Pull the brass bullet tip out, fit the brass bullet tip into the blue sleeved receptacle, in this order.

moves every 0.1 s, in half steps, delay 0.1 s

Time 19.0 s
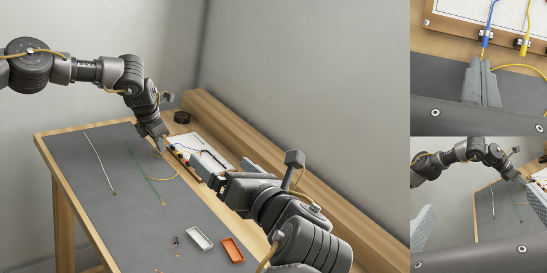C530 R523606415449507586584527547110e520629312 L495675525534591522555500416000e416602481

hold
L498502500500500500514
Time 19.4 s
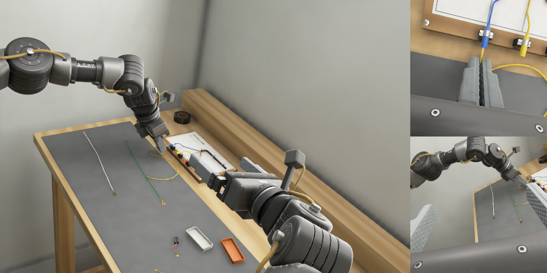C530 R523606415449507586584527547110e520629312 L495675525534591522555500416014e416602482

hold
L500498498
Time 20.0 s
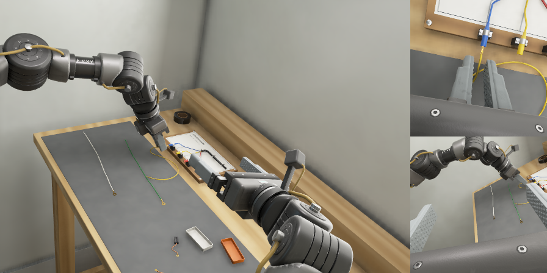C530 R523607415449507586584527547110e520629312 L494671524535591523555500416019e413598484

L478432487513500482500
L473430481513500478503
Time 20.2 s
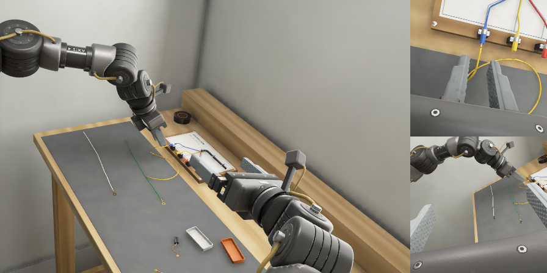C530 R523606415449507586584527547110e520629312 L492664523541587527555501416023e405592491

L469432479513500478500
L469442477511500480500
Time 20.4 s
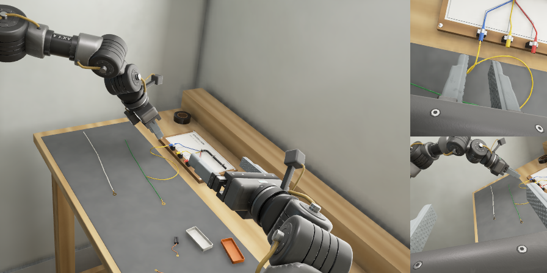C530 R523606415449507586584527547110e520629312 L489657521548582532555500417026e396588497

L475456481508500486500
L482472487506502490500
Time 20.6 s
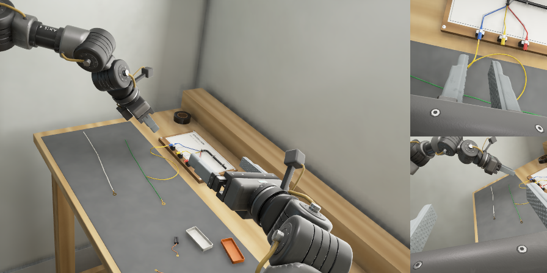C530 R523606415449507586584527547110e520629312 L486652519552578534555500417026e390585500

L492486494
hold
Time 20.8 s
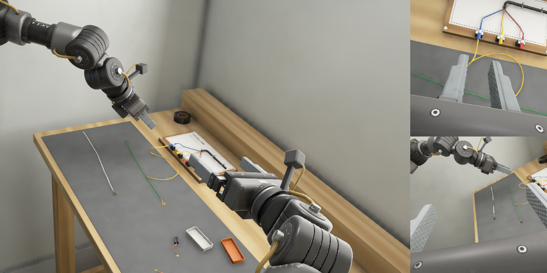C530 R523606415449507586584527547110e520629312 L485650518554576535554500416026e388584501

hold
hold
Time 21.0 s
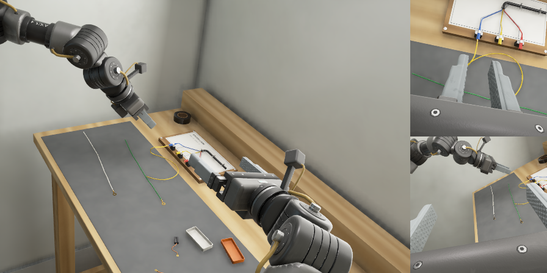C530 R523606415449507586584527547110e520629312 L485650518554576535554500416026e388584501

hold
hold
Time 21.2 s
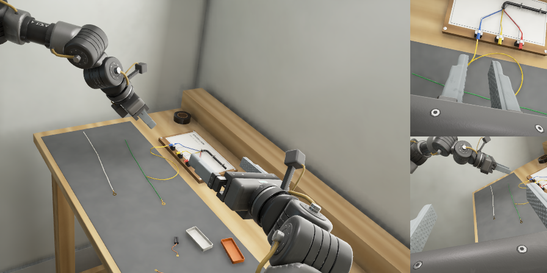C530 R523606415449507586584527547110e520629312 L485650518554577535554500416026e388584501

hold
hold
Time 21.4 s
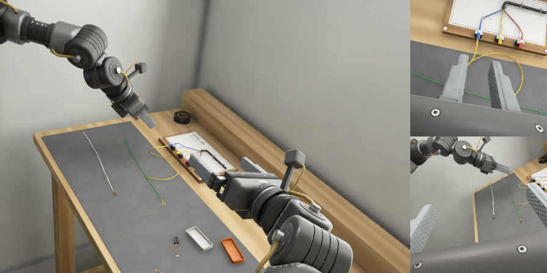C530 R523606415449507586584527547110e520629312 L485650518554577535554500416026e388584501

hold
hold
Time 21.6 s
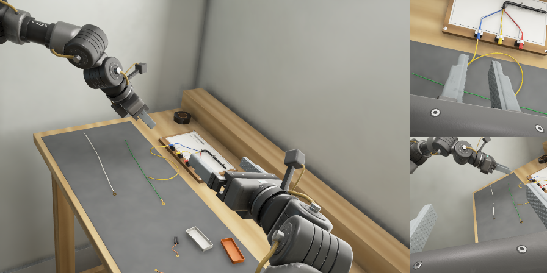C530 R523606415449507586584527547110e520629312 L485650518554577535554500416026e388584501

hold
hold
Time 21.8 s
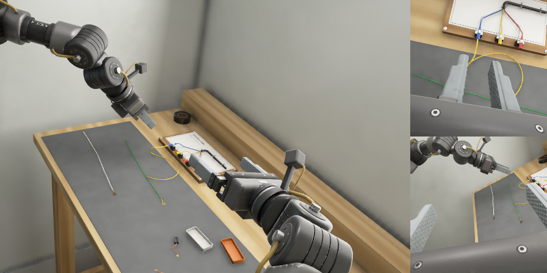C530 R523606415449507586584527547110e520629312 L485650518554577535554500416026e388584501

done
